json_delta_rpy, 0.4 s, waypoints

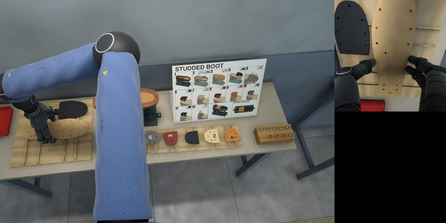R 704 133 845, 0 1 -100, -100 1 0, 80, tips 0 -49 177, 15 55 178, -15 53 178. Base. Camera 197 -319 1898, 45 -7 -89, -12 -99 2

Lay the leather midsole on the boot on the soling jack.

{"arm": {"position": {"x": -49.7, "y": -95.9, "z": 114.9}, "rotation": {"roll": -0.2, "pitch": 0.2, "yaw": -0.5}, "grip": 0.43, "thumb": {"thumb_x": 0.0, "thumb_y": 13.1, "thumb_z": -2.0}, "index": {"index_x": 0.0, "index_y": -13.5, "index_z": -0.2}, "middle": {"middle_x": 0.0, "middle_y": -7.0, "middle_z": 0.0}}, "base": {"forward": 0.0, "left": 0.1, "turn_left": 0.0}}
